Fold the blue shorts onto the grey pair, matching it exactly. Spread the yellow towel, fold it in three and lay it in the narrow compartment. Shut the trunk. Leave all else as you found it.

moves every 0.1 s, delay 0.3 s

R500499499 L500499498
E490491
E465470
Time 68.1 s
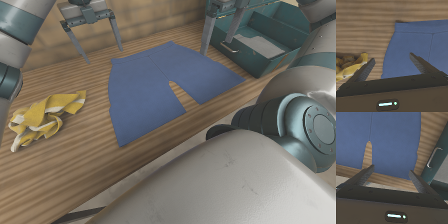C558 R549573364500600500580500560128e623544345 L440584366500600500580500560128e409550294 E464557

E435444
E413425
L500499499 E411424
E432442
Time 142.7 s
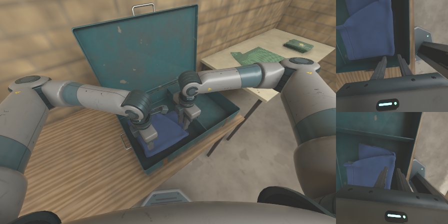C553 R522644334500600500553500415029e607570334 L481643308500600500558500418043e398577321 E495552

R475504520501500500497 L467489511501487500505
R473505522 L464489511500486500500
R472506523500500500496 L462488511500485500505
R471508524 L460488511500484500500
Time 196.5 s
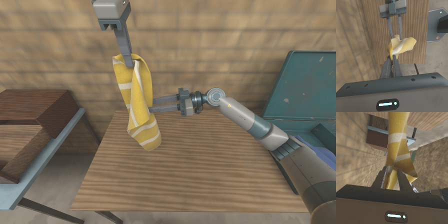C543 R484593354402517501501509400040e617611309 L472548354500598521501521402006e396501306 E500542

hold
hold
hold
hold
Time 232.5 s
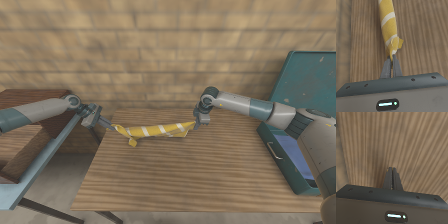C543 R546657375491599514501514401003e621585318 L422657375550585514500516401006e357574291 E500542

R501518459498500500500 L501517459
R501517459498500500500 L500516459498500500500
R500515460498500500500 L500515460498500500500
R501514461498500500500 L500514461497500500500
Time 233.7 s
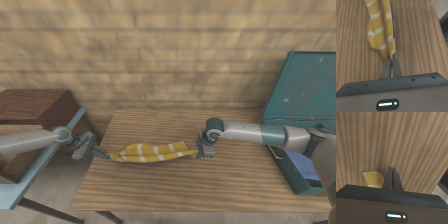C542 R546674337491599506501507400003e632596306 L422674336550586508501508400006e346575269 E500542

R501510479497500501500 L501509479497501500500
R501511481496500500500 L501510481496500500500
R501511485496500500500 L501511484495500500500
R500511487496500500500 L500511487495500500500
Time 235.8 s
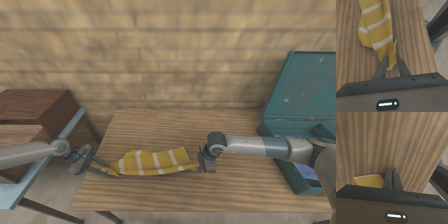C543 R546681324489599501501502400003e635602301 L422680322550586500500500400038e344576264 E500542

R501499500502500502500 L497473499500502502503
R501500499502500502500 L500479501501504504500
R501500499502500502500 L503483504502507506500
R501500499502500502500 L508486508503510508500
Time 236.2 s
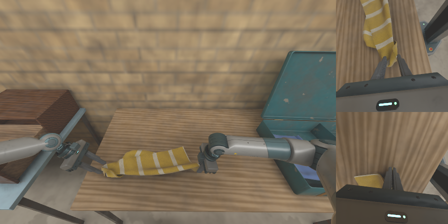C542 R546681324488599503501504400003e636602300 L419670322550587500500500400038e342572260 E500542

R501499499502500502500 L512487512503511509500e509495529
R501499499502500502500 L518488517503511509500e513497537
R501499499502500502500 L522488521503511510503
R501500499503500502500 L527488525503512510500
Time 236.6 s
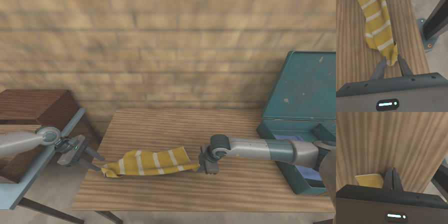C542 R546682324486599506501506400003e637602298 L419664324545589499494502400041e342570262 E500542

R500499499503500502500 L531488528503512511500
R500499499503500502500 L535489531503513511500
R501499499502500502500 L539491532503513511503
R501500500503500503500 L542492533504513511500
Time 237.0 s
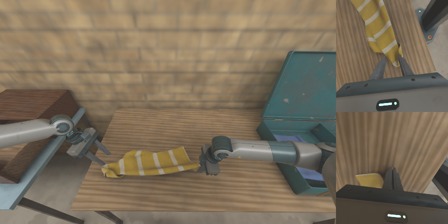C542 R546682324483598509501509400003e639602296 L427660331533594496478504402044e349570279 E500542

L544492532504513511500e548496561
R500499499503500503500 L546493530504513511500e550492558
R501499499503500502500e504497497 L546494527504513511500
R501499499503500502500 L546496523504513511500
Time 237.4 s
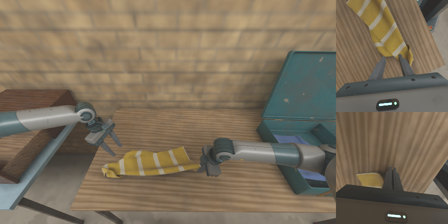C543 R546682324481598511501512401003e640602294 L440657342520598495463503407047e362569299 E500542

R500499499503500502500 L545496518504513511505
R500499499503500502500 L544498513504513509500
R500499499503500502500 L543499508503513506497
R500499499503499502500 L543501504502513503500
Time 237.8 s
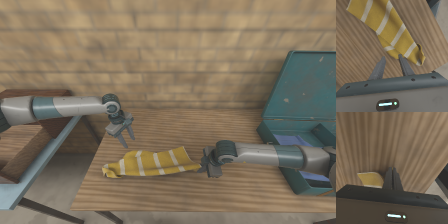C543 R546682324479597514501514401003e641602293 L453656351508600497451501413047e375567312 E500542

R500499499503499502500 L543503503501513501500
R500499499503500502500 L543505502500513500500
R499499499502500502500 L544507502500513499500
R499499499502500502500 L544509502500513499500e540507516
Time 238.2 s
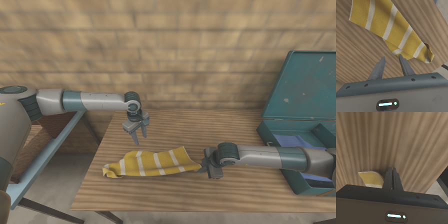C543 R546682323477596517501517402003e642602291 L467656355500600500438499421049e391567324 E500542

R499499499502500502500 L544511502501513499500
R500499499503500502500 L542512502501513500500
R500499499503500502500 L542512502501513500500
R500499499503500502500 L542513502500512500500
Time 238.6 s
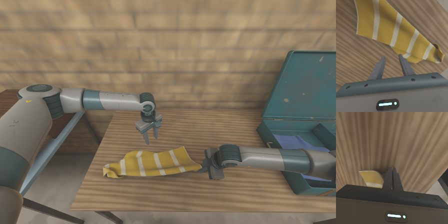C543 R546682324474595519501520402003e644602289 L482658356500600499427499432049e405569330 E500542

L541515502500511499500
R499499499502500502500 L540516502500511499500
L539516501501511499500e541511505
R499498499502500501500 L538516501501510499500
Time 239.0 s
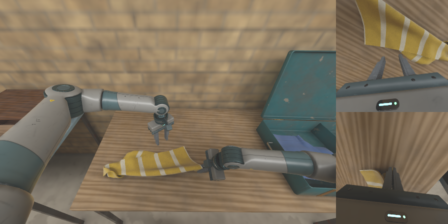C543 R546682323472594521501522403003e645602287 L497662357499600500417499444049e418572334 E500542

R499498499502500501500 L536515501501510499500
L534516501501509500500
R499499500502499501500 L533516501501509500500
R499499500 L532516501501508500500
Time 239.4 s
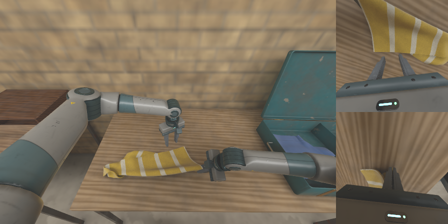C543 R546682323471593523500524403003e646602285 L512669358500600499410499456049e435577336 E500542

L529514501500508499500
R499499499501500501500 L520510500
L510505499
L503500499501501500500
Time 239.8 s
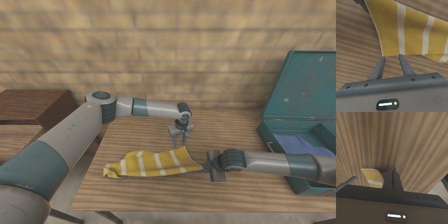C543 R546682323470592524501526403003e646602285 L522674359499600500407499464049e444580336 E500542

hold
L499499499
hold
hold
